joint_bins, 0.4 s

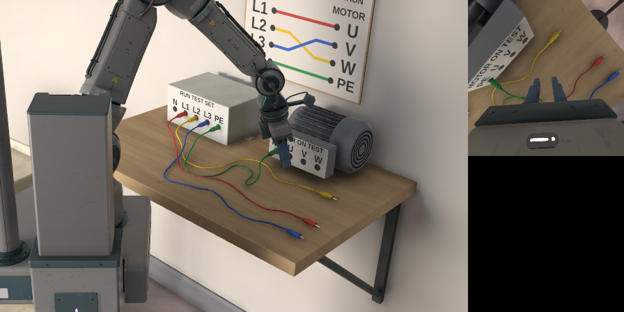R joints 33 27 -38 115 24 29 2, 264 -460 97, 3 -27 -96, -100 -7 -1, 24. Torso joints 509. Base. Camera -1280 -162 863, 89 -10 -44, -8 -100 5

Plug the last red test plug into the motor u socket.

133 139 109 128 136 132 161 55 128 128 128 128
